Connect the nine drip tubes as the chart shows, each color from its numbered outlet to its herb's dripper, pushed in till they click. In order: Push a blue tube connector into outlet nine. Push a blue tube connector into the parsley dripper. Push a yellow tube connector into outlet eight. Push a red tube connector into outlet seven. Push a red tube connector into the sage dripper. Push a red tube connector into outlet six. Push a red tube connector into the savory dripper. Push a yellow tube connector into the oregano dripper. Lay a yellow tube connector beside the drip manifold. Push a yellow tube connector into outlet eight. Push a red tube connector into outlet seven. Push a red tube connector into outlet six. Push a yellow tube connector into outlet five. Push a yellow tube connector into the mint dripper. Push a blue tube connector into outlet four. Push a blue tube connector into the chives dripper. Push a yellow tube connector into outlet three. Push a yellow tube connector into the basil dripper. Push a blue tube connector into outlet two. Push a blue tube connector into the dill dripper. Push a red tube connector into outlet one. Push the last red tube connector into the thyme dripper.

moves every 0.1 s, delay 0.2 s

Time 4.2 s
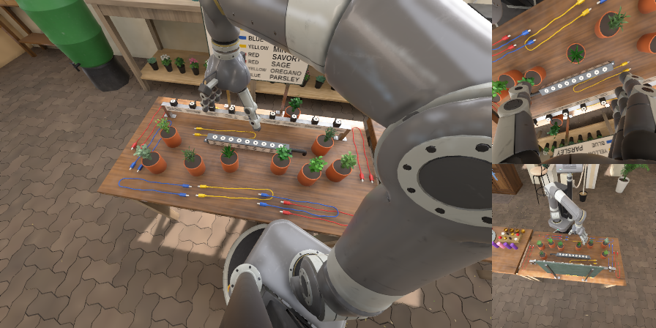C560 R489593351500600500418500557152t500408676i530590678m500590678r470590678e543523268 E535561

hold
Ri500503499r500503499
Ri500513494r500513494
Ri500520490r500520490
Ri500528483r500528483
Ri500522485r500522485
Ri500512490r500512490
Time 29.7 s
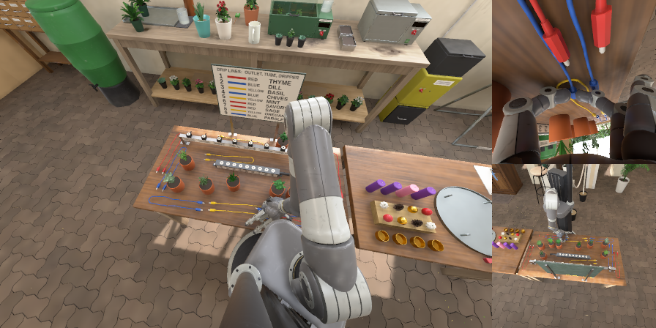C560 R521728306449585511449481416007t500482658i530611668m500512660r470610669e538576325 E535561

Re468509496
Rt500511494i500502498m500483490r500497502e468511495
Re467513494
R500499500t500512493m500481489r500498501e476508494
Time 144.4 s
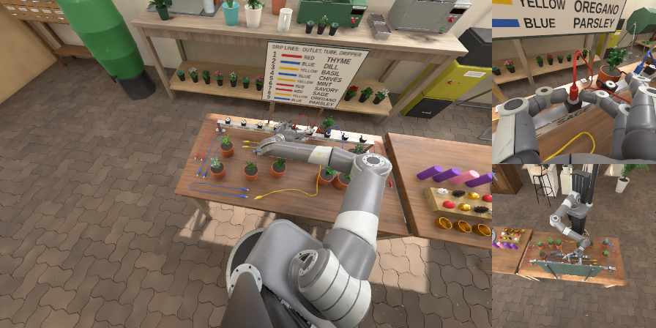C560 R571681416561530573577498436022t500476658i530602672m500521660r470603673e607626315 E535561

R500499499i500511492r500510491
R500497499r500508493
R500495500i500503497
R500493500
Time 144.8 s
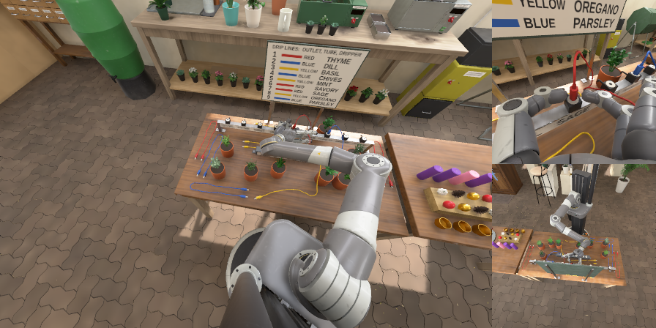C561 R571681416561530573577498436025t500475657i530623659m500523660r470621660e607625315 E535561

R500492500
R500493500i500504496
R500496500
hold
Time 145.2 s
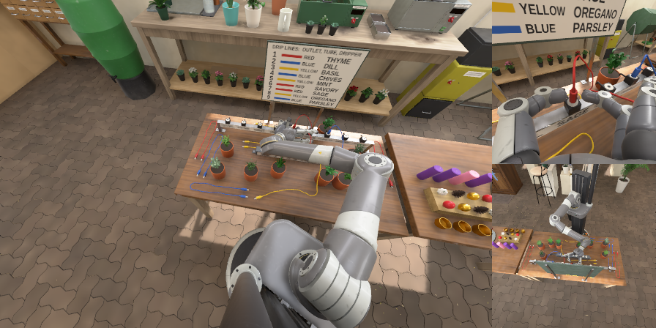C560 R571679416561530573577498436024t500475657i530622660m500523660r470624657e607624315 E535561

hold
R501499501
Rr500501500
hold
hold
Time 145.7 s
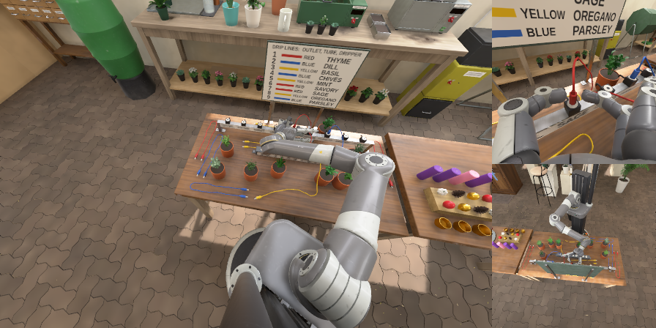C560 R571678416561530573577498436024t500475658i530622660m500523660r470624657e607624315 E535561

Rt500504500i500503497m500495500
hold
Rt500504500m500495500
Rt500503500m500495500
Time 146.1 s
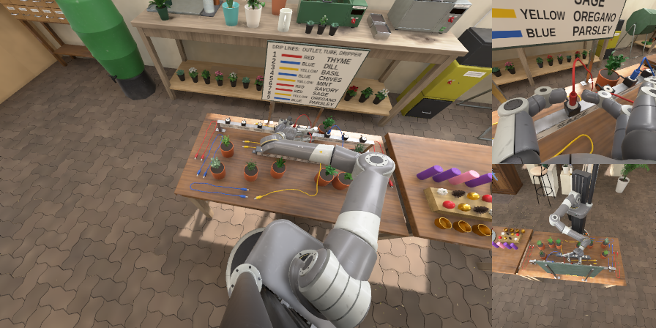C560 R572677416561530573577498436023t500476658i530622660m500522660r470624658e607624315 E535561

Rt500503500m500495500
Rt500503500m500495500
Rt500504500m500495500
Rt500499500m500499500
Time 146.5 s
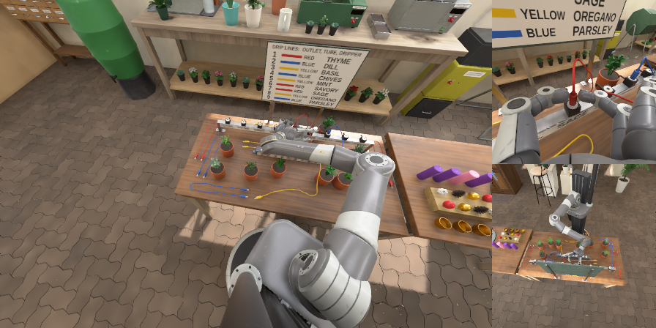C560 R572677416561530573577498436012t500480658i530621660m500516660r470623658e607624315 E535561

Rt500503498i500502498m500494497r500499500
Ri500501499r500499501
Rr500498501
Ri500501499
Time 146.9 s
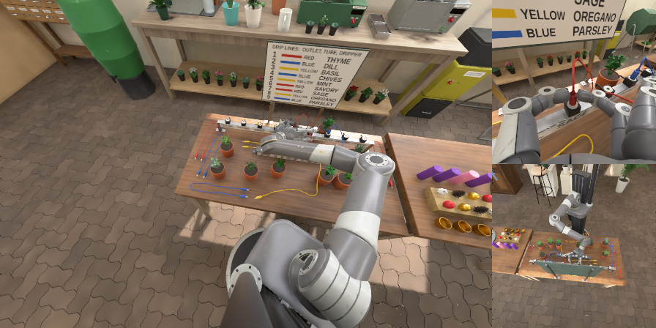C560 R572677416561530573577498436009t500481658i530620661m500513660r470621660e607624315 E535561

Ri500501499
Rr500497502
hold
R500501500
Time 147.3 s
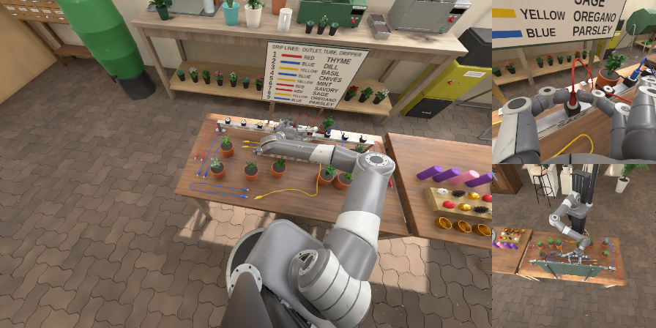C560 R572677416561530573577498436008t500482657i530618663m500513660r470620661e607623315 E535561

R500502500
R500504500
R500507500
R500509500
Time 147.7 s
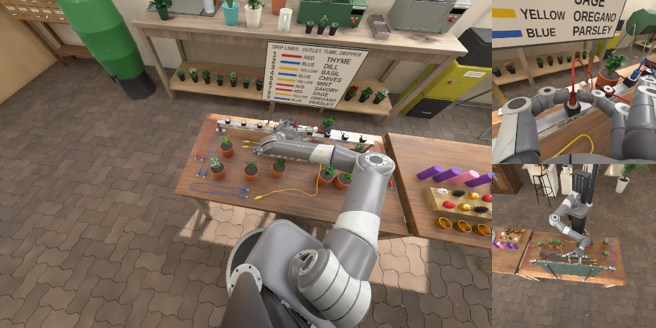C560 R572678416561530573577498436008t500482657i530617663m500513660r470617663e607624315 E535561

R500508500
Rt500503499i500502498m500494497r500499501
Rm500493497r500498502
R500500501t500504499i500502499r500497503
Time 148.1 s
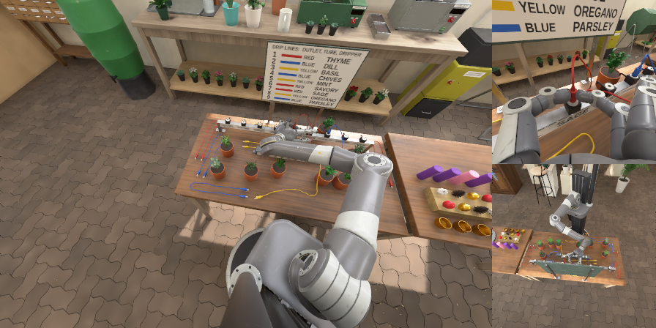C560 R571680416561530573577498436007t500482657i530617663m500513660r470617663e607625315 E535561

R500497500m500492496r500497503
R500496500
R501496501t500505498i500499500m500490495r500499501
Rt500506497i500495504m500489494
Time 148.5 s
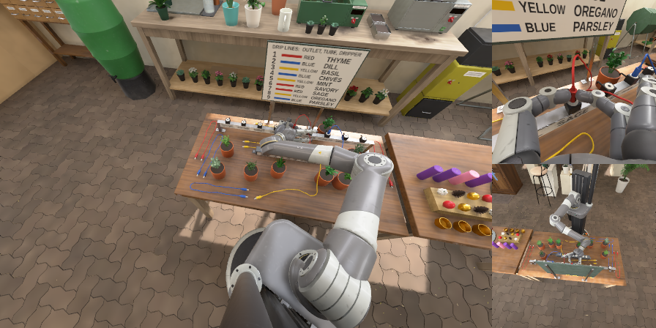C561 R571679416561530573577498436007t500483657i530617663m500513660r470615665e607624315 E535561

Rt500507497i500492506m500488494r500498501
Ri500492505r500496503
Rt500506497i500496503m500490494r500498501
Rt500502499i500505496m500497497r500505496
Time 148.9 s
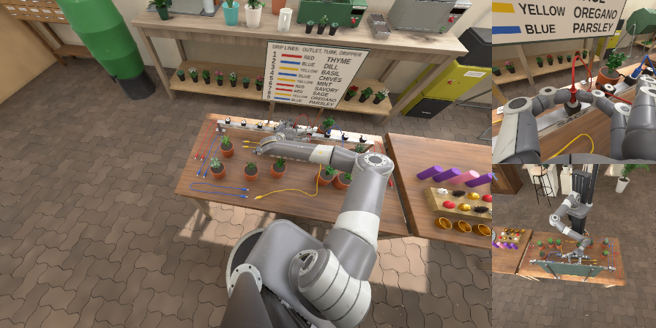C561 R572679416561530573577498436006t500483657i530612667m500512660r470613667e607624315 E535561

Rt500497500i500513490m500504499r500506495
Rt500495500i500512491m500507500r500509493
Ri500510492m500507500r500508494
Rm500505501
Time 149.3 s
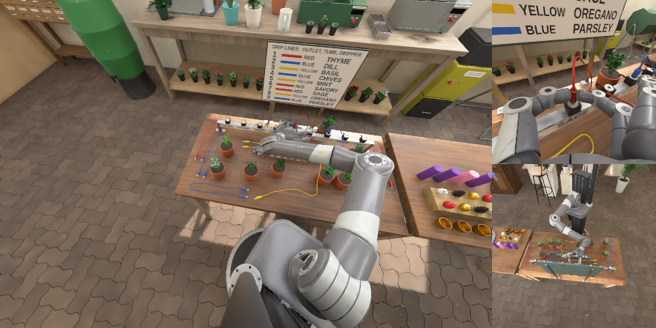C561 R572679416561530573577498436009t500482657i530617663m500514659r470613667e607624315 E535561

Ri500502498m500502500r500505496
Rr500505496
R500499499498500501500m500499500r500505495
R499496498495500503500r500505495
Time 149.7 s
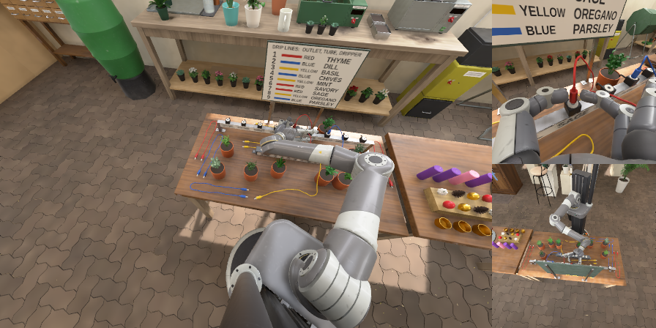C560 R572679416561530573577498436018t500478657i530624657m500520660r470620661e607624315 E535561

R499493498494500505500e506495496
R499493498493500506500r500503497
R499495499494500505500
hold
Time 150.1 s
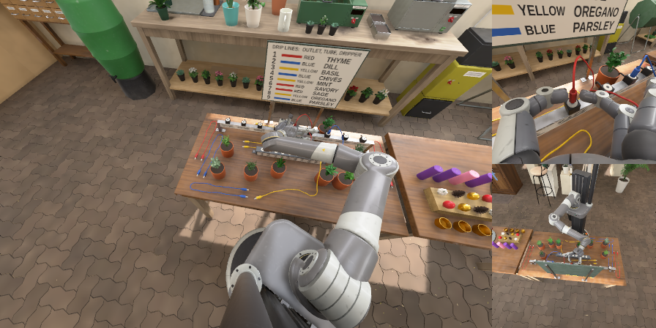C560 R571677415559540570577498437018t500478658i530624657m500519660r470620661e609621314 E535561

hold
Rr500505495
Rr500506494
Rr500507493
R501500501r500508492
R502500503r500509491
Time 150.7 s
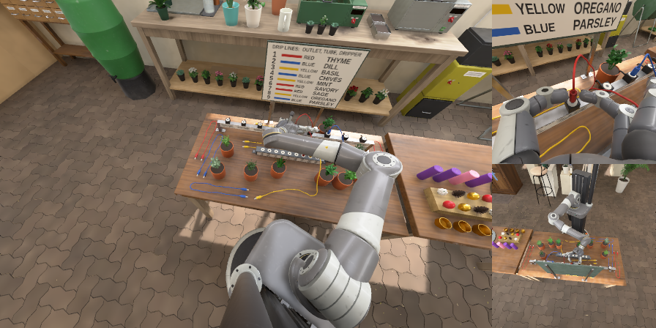C560 R571676415558543569577498437018t500478658i530624657m500519660r470619662e610621314 E535561

R504499504r500507492
R504499504r500508491
R503500503r500508490
R501500502r500508490
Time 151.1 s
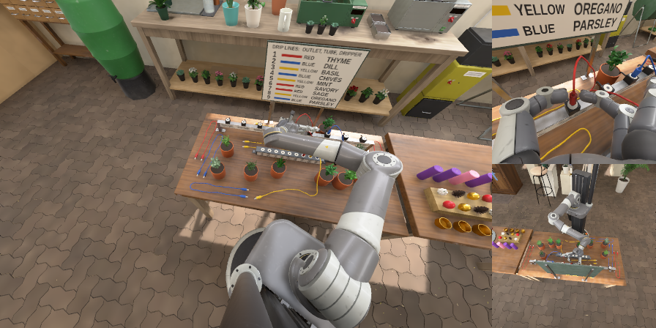C560 R572676417558542569577498436018t500478658i530624657m500519660r470622659e610620314 E535561

Rr500507490
Rr500507491
Rr500507490
Rr500507490
Rt500505500m500495500r500500499
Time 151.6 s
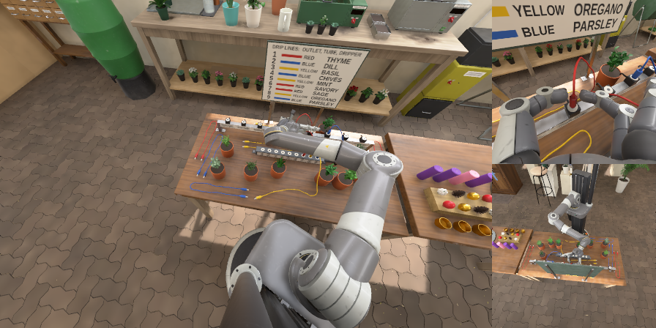C560 R572676417558543569577498437018t500478658i530624657m500519660r470626655e609620314 E535561

Rr500497502
Rm500495500r500497503
Rt500504500m500495500
Rm500495500
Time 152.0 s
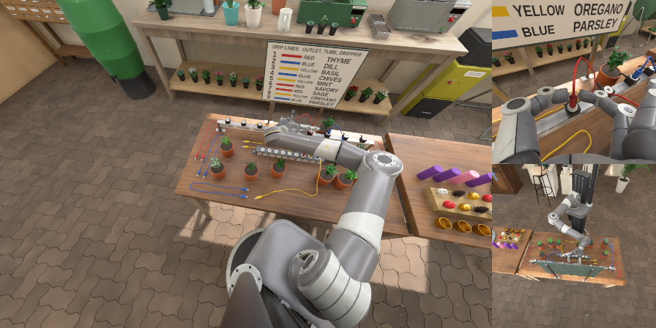C560 R572676417558543569577498437010t500482658i530624657m500515660r470623659e609620314 E535561

Rt500503500m500498500
Rt500504498i500497502m500492496r500501499
Ri500493506r500497502
Rt500502498i500493506m500494497r500497503
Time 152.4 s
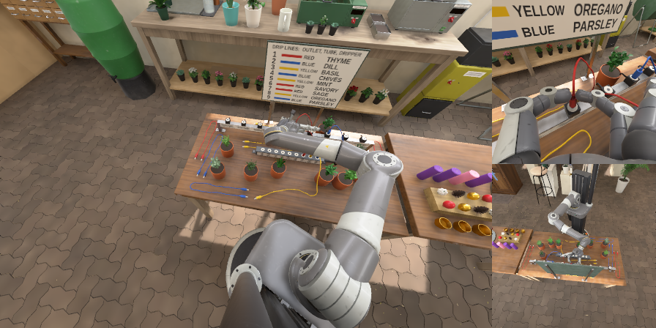C560 R572676417558543569577498437006t500483658i530624657m500512661r470623659e609620314 E535561

Rt500502499
Rt500503498i500495504m500494497r500501499
Ri500496503
Rt500504498m500493496r500501499
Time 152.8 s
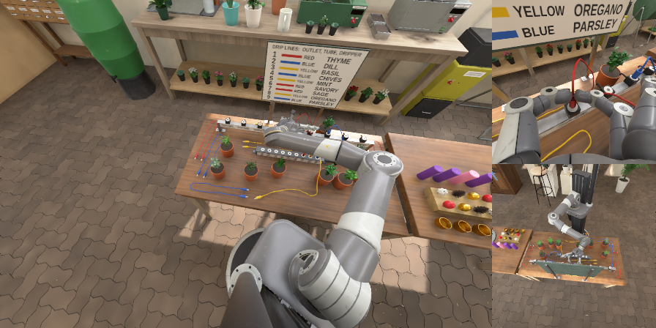C560 R572676417558543569577498437003t500484657i530618663m500510660r470617664e609620314 E535561

Rt500505498i500497502m500492496
Rm500491496r500502498
hold
R500501499t500506497i500497502m500490495r500502498
R499501498t500507497m500489494r500503498
